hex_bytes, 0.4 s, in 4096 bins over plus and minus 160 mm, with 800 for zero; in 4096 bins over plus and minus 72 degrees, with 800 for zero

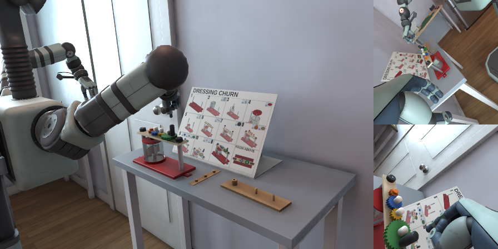R -73 252 1017, 4 97 25, 14 -25 96, 0, tips 18 37 67, 14 40 105, 5 37 63, -8 33 55. L -460 240 1334, 1 100 0, -81 0 59, 25, tips 13 -20 104, 20 -58 105, 5 -58 105, -8 -34 55. Base. Camera 469, -2 27 96, 100 7 0

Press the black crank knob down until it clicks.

7FD7DF89A7C88057E0FFF8008008008008008008008008008008008008017FB7FE800800800B16800800800800800800800800800800800800800800800
